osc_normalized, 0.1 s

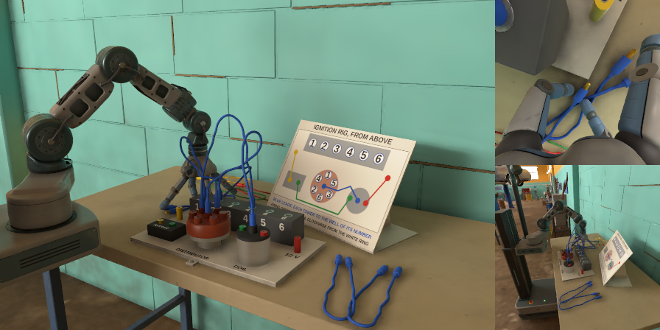R 561 2 8, -1 0 -100, 27 96 0, 23, tips 0 -22 157, 124 0 138, 0 20 157, -124 0 138. Base. Camera -398 -1075 529, 71 65 -27, 67 -74 -2

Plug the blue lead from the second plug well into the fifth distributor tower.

[0.000, 0.000, 0.000, 0.000, 0.000, 0.000, 0.70, 0.000, 0.000, 0.000, 0.000, 0.000, 0.000, 0.000, 0.000, 0.000, 0.000, 0.000, 0.000, 0.000, 0.000, 0.000]
